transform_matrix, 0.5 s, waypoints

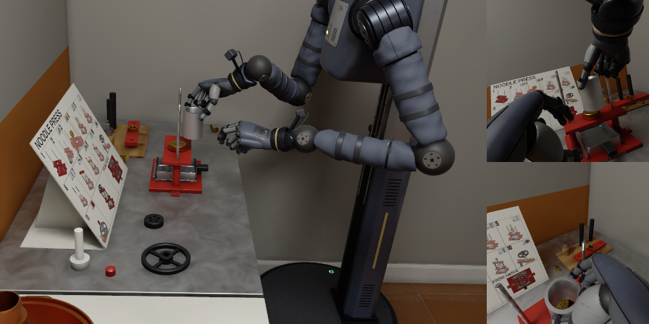R 484 -10 212, 50 38 -77, 61 -79 1, 35, tips 15 12 124, 15 80 125, 6 45 63, -10 42 56, -22 41 51. L 379 82 156, 49 -51 -71, -83 0 -56, 42, tips 15 -19 125, 23 -75 126, 6 -76 125, -10 -41 66, -21 -39 60. Base. Camera 525 1421 738, -12 -90 -42, -99 9 9
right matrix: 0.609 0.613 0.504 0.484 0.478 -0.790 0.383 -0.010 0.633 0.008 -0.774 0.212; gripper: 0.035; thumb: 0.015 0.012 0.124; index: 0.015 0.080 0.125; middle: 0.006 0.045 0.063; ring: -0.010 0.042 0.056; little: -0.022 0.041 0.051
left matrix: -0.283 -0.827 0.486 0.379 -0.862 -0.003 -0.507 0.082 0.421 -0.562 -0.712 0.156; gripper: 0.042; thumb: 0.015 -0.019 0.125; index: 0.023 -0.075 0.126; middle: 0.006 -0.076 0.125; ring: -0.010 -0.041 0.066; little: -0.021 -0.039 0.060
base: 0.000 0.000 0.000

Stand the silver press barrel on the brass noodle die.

right matrix: 0.594 0.638 0.489 0.527 0.497 -0.770 0.400 -0.012 0.632 0.006 -0.775 0.191; gripper: 0.019; thumb: 0.018 0.038 0.120; index: 0.018 0.056 0.120; ring: -0.011 0.042 0.057; little: -0.021 0.041 0.051
left matrix: -0.283 -0.827 0.486 0.379 -0.862 -0.003 -0.507 0.082 0.420 -0.563 -0.712 0.156; index: 0.024 -0.075 0.126; middle: 0.007 -0.076 0.125
